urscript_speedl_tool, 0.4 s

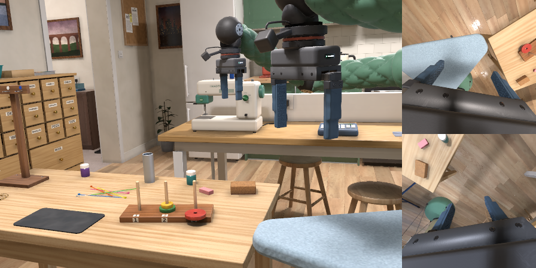R 95 132 1273, 0 100 0, -50 0 87, 70. L 158 115 606, 0 100 0, -43 0 91, 110. Camera 380, -1 20 98, 100 5 0

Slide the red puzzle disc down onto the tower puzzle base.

speedl(in_tool([0.112, -0.123, 0.024, 0.00, -0.01, -0.12]), a=5) # right
rq_move(93) # right
speedl(in_tool([0.001, -0.006, 0.000, 0.00, 0.00, 0.00]), a=5) # left
rq_move(0) # left
